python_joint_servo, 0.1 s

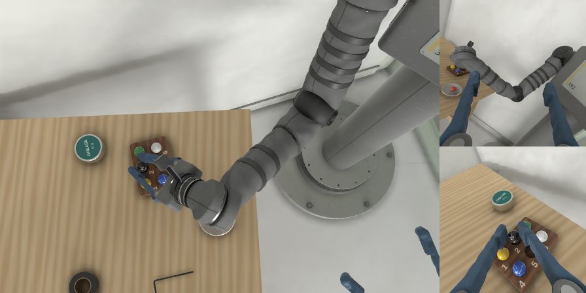R joints 25 -10 9 89 -31 -110 -81, 561 -432 60, 9 -82 -56, -99 -10 -1, 21. L joints 38 23 -18 96 -95 110 -72, 457 44 309, -36 -93 -7, -88 32 35, 124. Camera 592 -178 970, -19 -14 -97, -59 81 0
right.servo_j([0.444, -0.173, 0.156, 1.548, -0.539, -1.926, -1.409])
right.gripper.move(0.021)
left.servo_j([0.657, 0.394, -0.320, 1.669, -1.654, 1.928, -1.253])
left.gripper.move(0.124)

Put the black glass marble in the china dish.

right.servo_j([0.399, -0.177, 0.106, 1.684, -0.482, -1.915, -1.529])
right.gripper.move(0.012)
